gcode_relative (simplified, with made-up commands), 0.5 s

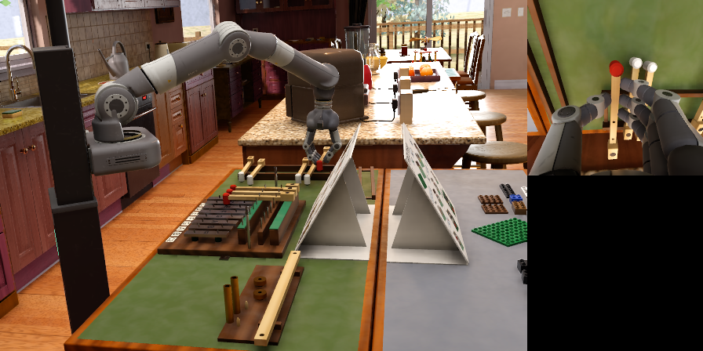R 758 72 94, -5 3 -100, -81 58 6, 10, tips 0 -18 176, 30 15 178, 0 16 178, -30 16 178. Base. Camera -164 -1785 627, 34 90 -27, 93 -37 -6

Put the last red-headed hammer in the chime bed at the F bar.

G91 G1 X-100.4 Y-22.3 Z44.3 A-0.2 B-0.7 C-17.7 S0.0
